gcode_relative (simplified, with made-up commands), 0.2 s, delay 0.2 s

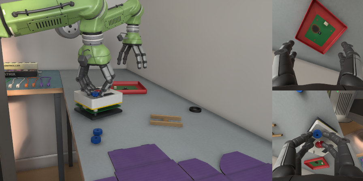R 360 64 92, -2 20 -98, -100 -7 0, 24, tips 19 -20 146, 18 20 147, -18 19 147, -18 -19 147. L 367 453 127, 0 0 -100, -85 53 0, 126, tips 18 73 147, 18 -73 147, -18 -73 147, -18 73 147. Base. Camera 632 -545 270, -22 94 -26, 97 24 4

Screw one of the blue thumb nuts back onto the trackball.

T1 G91 G1 X-5.4 Y-6.3 Z0.2 A0.0 B0.2 C25.6 S22.8
T1 M100 (thumb) 0.2 -2.1 0.3
T1 M100 (index) 0.0 4.1 -0.8
T1 M100 (middle) 0.0 -3.1 0.0
T1 M100 (ring) 0.0 2.9 0.0
